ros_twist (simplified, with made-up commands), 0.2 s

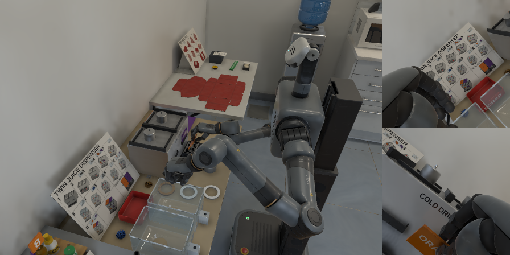R 508 -94 148, 55 2 -84, 84 -1 55, 0, tips 17 39 123, 24 55 125, 6 55 124, -13 42 57. L 450 429 376, 9 -1 -100, -98 18 -9, 17, tips 17 -30 123, 25 -64 124, 6 -63 125, -13 -40 66. Base. Camera 247 1094 1115, 19 -79 -59, -97 -24 1

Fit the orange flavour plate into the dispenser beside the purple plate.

right_twist: {linear: {x: 0.059, y: 0.217, z: 0.035}, angular: {x: 0.00, y: -0.19, z: 0.02}}
right_gripper: {position: 0.000}
right_thumb: {thumb_x: 0.000, thumb_y: 0.000, thumb_z: 0.000}
right_index: {index_x: 0.000, index_y: 0.000, index_z: 0.000}
right_middle: {middle_x: 0.000, middle_y: 0.000, middle_z: 0.000}
right_ring: {ring_x: 0.000, ring_y: 0.000, ring_z: 0.000}
left_twist: {linear: {x: 0.000, y: 0.000, z: 0.000}, angular: {x: 0.00, y: 0.00, z: 0.00}}
left_gripper: {position: 0.017}
left_thumb: {thumb_x: 0.000, thumb_y: 0.000, thumb_z: 0.000}
left_index: {index_x: 0.000, index_y: 0.000, index_z: 0.000}
left_middle: {middle_x: 0.000, middle_y: 0.000, middle_z: 0.000}
left_ring: {ring_x: 0.000, ring_y: 0.000, ring_z: 0.000}
cmd_vel: {linear: {x: 0.000, y: 0.000}, angular: {z: 0.00}}
